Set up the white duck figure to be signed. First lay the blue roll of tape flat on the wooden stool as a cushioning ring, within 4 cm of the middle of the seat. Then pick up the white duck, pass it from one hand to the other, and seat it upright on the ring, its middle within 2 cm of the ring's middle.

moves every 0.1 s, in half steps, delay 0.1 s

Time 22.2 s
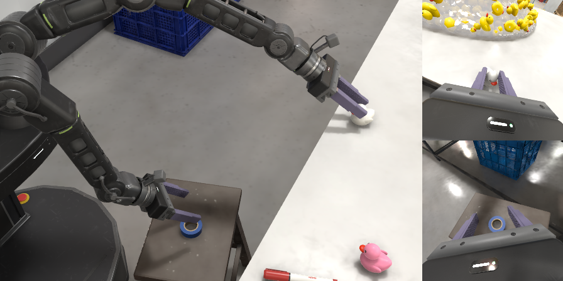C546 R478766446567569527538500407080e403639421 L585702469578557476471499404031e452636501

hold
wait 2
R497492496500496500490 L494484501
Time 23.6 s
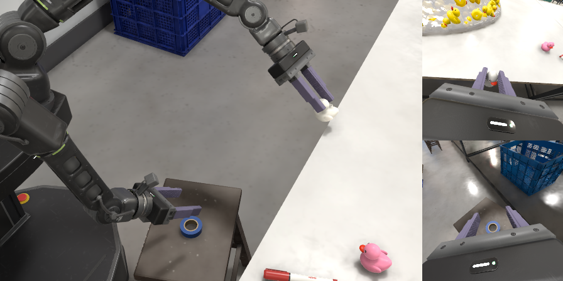C546 R477753441563560550566493425070e403633402 L557696465561561450435502424030e440627526

R494474487501478496500 L398544481501538504500
R494474489500478498500 L398546481500538502500
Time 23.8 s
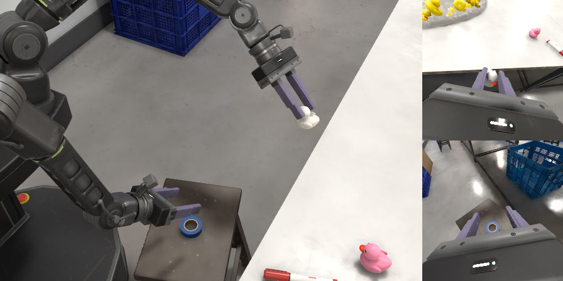C546 R476750439560558555572492431070e402632399 L546700463552563442425501434030e437628532

R492476489500478500500 L398548481500538502500
R490478489502478500500 L400552482500538502500e486544542
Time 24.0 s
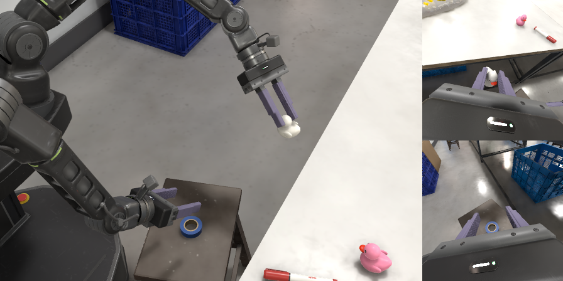C546 R475747438555558560578491437070e401631396 L535705461543563436417501445030e434631537

R492478489502480500500 L402552480499538504500
R493480491502480502500 L404552482498538502500
